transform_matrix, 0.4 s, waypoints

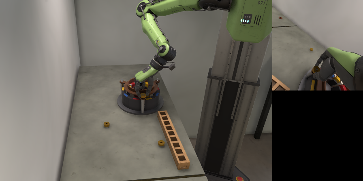R 256 -396 114, 2 0 -100, 56 -83 2, 11, tips 13 29 125, 19 65 125, 7 45 70, -10 42 62. Base. Camera 1228 -97 725, -82 -28 -50, -34 94 2
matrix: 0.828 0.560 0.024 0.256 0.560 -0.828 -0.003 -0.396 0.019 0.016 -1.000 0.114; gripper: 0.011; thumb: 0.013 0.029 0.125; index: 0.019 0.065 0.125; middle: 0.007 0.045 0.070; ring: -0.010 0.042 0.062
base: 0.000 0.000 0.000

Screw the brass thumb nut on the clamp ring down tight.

matrix: 0.828 0.560 0.026 0.256 0.560 -0.828 -0.004 -0.395 0.019 0.018 -1.000 0.114; gripper: 0.016; thumb: 0.017 0.025 0.124; index: 0.015 0.070 0.125; middle: 0.007 0.045 0.069
